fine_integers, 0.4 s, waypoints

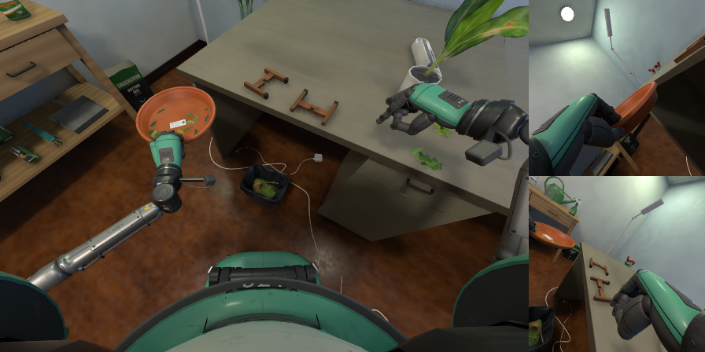R 466 -292 892, 38 27 -88, 76 44 47, 0, tips 21 44 81, 18 48 125, 7 44 75, -10 40 66, -22 39 60. L 524 257 746, 71 19 -68, -67 -11 -74, 0, tips 16 -41 124, 22 -53 126, 5 -52 125, -12 -57 120, -27 -54 109. Base. Head -1 51. Camera 162 -2 1202, 46 -2 -89, -2 -100 1
46635,-29232,89232,14164,24942,6485,0,2087,4353,8072,1755,4784,12458,650,4373,7477,-1023,3993,6618,-2228,3883,5972,52434,25722,74629,-18481,15246,-6113,0,1579,-4085,12408,2157,-5331,12606,491,-5197,12539,-1168,-5658,12042,-2653,-5384,10852,0,0,0,-242,8826

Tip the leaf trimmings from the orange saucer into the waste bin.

50558,-18407,85772,14070,26202,6911,0,2152,4394,8095,1753,4785,12479,653,4372,7466,-1011,3996,6673,-2200,3855,6001,51101,18390,67844,-16498,18075,-7148,0,1775,-7897,10205,1811,-2562,11114,500,-3824,11672,-1166,-5290,11902,-2704,-5275,10818,-13,8,4,-240,8824
